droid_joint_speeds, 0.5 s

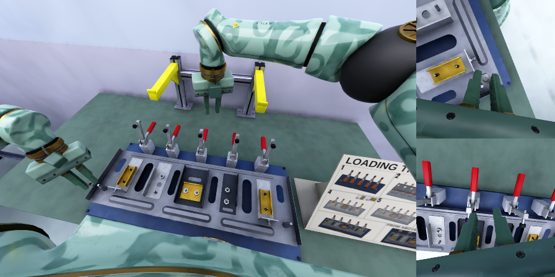R joints 109 -4 -101 65 -107 103 15, 499 64 276, 1 -1 -100, 34 -94 2, 24. L joints 75 105 -88 130 -105 93 -132, 222 398 171, -21 -27 -94, -81 59 1, 15. Torso joints 358. Base. Head 10 52. Camera 133 13 588, 61 11 -79, 17 -98 0

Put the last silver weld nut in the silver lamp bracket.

[-0.01, 0.00, 0.00, 0.00, 0.00, -0.01, 0.01, 0.78, 0.04, -1.01, -0.05, 0.19, -0.49, 0.41, -0.17, 1.00, 0.005, 0.000, 0.000, 0.000, 0.00, 0.00]
